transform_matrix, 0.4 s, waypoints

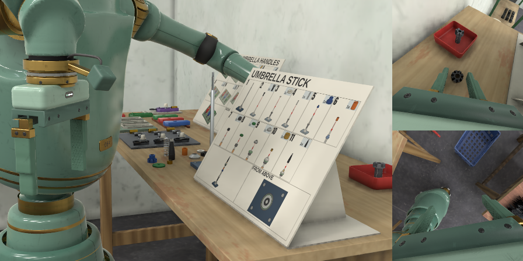R 291 -407 161, 0 0 -100, 0 -100 0, 110. L 609 318 45, 64 -37 -68, -50 -87 0, 43. Base. Camera 662 -983 353, -29 94 -19, 96 29 1
right matrix: 1.000 -0.001 -0.001 0.291 -0.001 -1.000 0.000 -0.407 -0.001 0.000 -1.000 0.161; gripper: 0.110
left matrix: 0.587 -0.502 0.636 0.609 -0.341 -0.865 -0.368 0.318 0.735 -0.001 -0.679 0.045; gripper: 0.043
base: 0.000 0.000 0.000

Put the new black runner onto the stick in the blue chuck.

left matrix: 0.587 -0.501 0.636 0.609 -0.341 -0.865 -0.367 0.318 0.734 -0.002 -0.679 0.045; gripper: 0.019
